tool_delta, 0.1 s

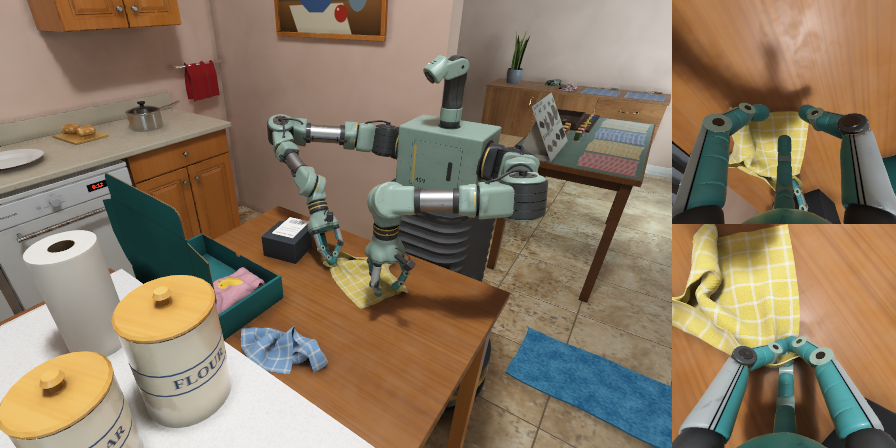R -20 682 979, 26 76 -59, -94 34 2, 0, tips 0 -2 146, 5 4 149, -7 8 150. L 110 628 784, 0 100 0, -50 0 -86, 40, tips 0 28 147, 24 -14 146, -25 -13 146. Base. Camera 710, -1 50 87, 100 1 0

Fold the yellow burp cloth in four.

R500500500500500500552t500528479i460476459m539474459 L470496515500500485499t500499500i500500500m500500500 B500500500
